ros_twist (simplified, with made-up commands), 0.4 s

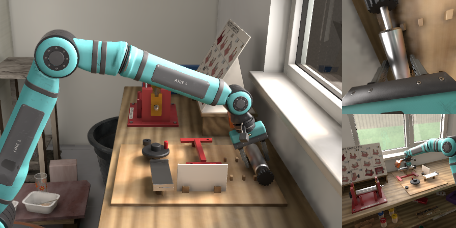R 821 405 823, 35 14 -93, -86 -36 -37, 58. Base. Camera 994 -902 1459, -32 88 -35, 94 35 2

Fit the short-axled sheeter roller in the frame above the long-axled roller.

twist: {linear: {x: 0.000, y: 0.001, z: 0.026}, angular: {x: 0.00, y: 0.00, z: 0.00}}
gripper: {position: 0.035}
cmd_vel: {linear: {x: 0.000, y: 0.000}, angular: {z: 0.000}}
